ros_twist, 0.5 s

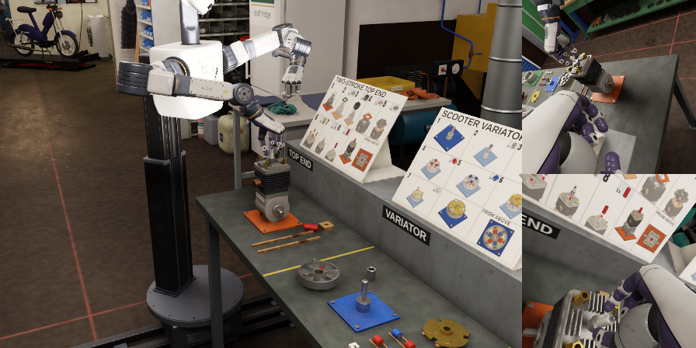R 508 -255 248, 0 -1 -100, 86 51 -1, 11, tips 15 28 125, 15 66 126, 6 43 73, -10 39 65, -22 39 59. L 396 153 322, -1 0 -100, -7 100 0, 15, tips 17 -26 106, 17 -68 107, 7 -43 74, -10 -40 66, -22 -40 59. Base. Camera 1150 -1701 787, -40 84 -36, 91 43 -1

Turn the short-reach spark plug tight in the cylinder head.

right_twist: {linear: {x: 0.001, y: -0.002, z: 0.000}, angular: {x: -0.01, y: 0.00, z: 1.49}}
right_gripper: {position: 0.011}
right_thumb: {thumb_x: 0.000, thumb_y: 0.000, thumb_z: 0.000}
right_index: {index_x: 0.000, index_y: 0.000, index_z: 0.000}
right_middle: {middle_x: 0.000, middle_y: 0.000, middle_z: 0.000}
right_ring: {ring_x: 0.000, ring_y: 0.002, ring_z: 0.002}
right_little: {little_x: 0.000, little_y: 0.000, little_z: 0.000}
left_twist: {linear: {x: 0.000, y: 0.000, z: 0.000}, angular: {x: 0.00, y: 0.00, z: 0.00}}
left_gripper: {position: 0.015}
left_thumb: {thumb_x: 0.000, thumb_y: 0.000, thumb_z: 0.000}
left_index: {index_x: 0.000, index_y: 0.000, index_z: 0.000}
left_middle: {middle_x: 0.000, middle_y: 0.000, middle_z: 0.000}
left_ring: {ring_x: 0.000, ring_y: 0.000, ring_z: 0.000}
left_little: {little_x: 0.000, little_y: 0.000, little_z: 0.000}
cmd_vel: {linear: {x: 0.000, y: 0.000}, angular: {z: 0.000}}
